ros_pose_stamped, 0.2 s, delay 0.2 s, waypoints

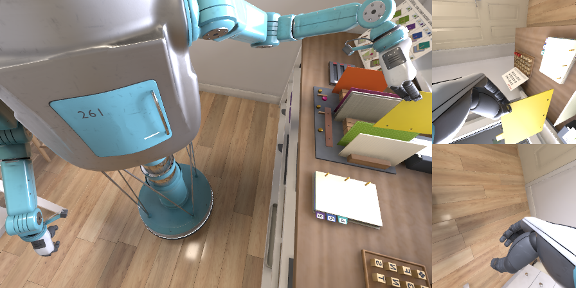R 145 -444 619, -51 -21 -84, 86 -24 -46, 40, tips 15 19 125, 21 74 125, 4 75 126. L 275 697 1105, 43 66 -62, -83 55 1, 0, tips 14 -42 124, 17 -52 125, 4 -53 125. Base. Camera 471 104 1464, -52 18 -84, 33 94 0
right_pose: {position: {x: 0.1447, y: -0.4436, z: 0.6190}, orientation: {x: -0.737, y: -0.612, z: 0.272, w: 0.086}}
right_gripper: {position: 0.0400}
right_thumb: {thumb_x: 0.0149, thumb_y: 0.0194, thumb_z: 0.1246}
right_index: {index_x: 0.0211, index_y: 0.0742, index_z: 0.1253}
right_middle: {middle_x: 0.0041, middle_y: 0.0745, middle_z: 0.1256}
left_pose: {position: {x: 0.2746, y: 0.6967, z: 1.1054}, orientation: {x: -0.423, y: 0.794, z: 0.212, w: 0.382}}
left_gripper: {position: 0.0000}
left_thumb: {thumb_x: 0.0136, thumb_y: -0.0418, thumb_z: 0.1238}
left_index: {index_x: 0.0168, index_y: -0.0523, index_z: 0.1248}
left_middle: {middle_x: 0.0037, middle_y: -0.0526, middle_z: 0.1249}
base: {forward: 0.0000, left: 0.0000, turn_left: 0.000}

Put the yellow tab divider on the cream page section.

right_pose: {position: {x: 0.1443, y: -0.4440, z: 0.6191}, orientation: {x: -0.739, y: -0.613, z: 0.268, w: 0.084}}
right_gripper: {position: 0.0405}
right_thumb: {thumb_x: 0.0149, thumb_y: 0.0188, thumb_z: 0.1249}
right_index: {index_x: 0.0211, index_y: 0.0739, index_z: 0.1260}
right_middle: {middle_x: 0.0041, middle_y: 0.0740, middle_z: 0.1251}
left_pose: {position: {x: 0.3184, y: 0.6403, z: 1.0536}, orientation: {x: -0.367, y: 0.813, z: 0.307, w: 0.331}}
left_thumb: {thumb_x: 0.0181, thumb_y: -0.0664, thumb_z: 0.1125}
left_index: {index_x: 0.0198, index_y: -0.0357, index_z: 0.1174}
left_middle: {middle_x: 0.0044, middle_y: -0.0454, middle_z: 0.1213}
base: {forward: -0.0003, left: 0.0005, turn_left: 0.000}
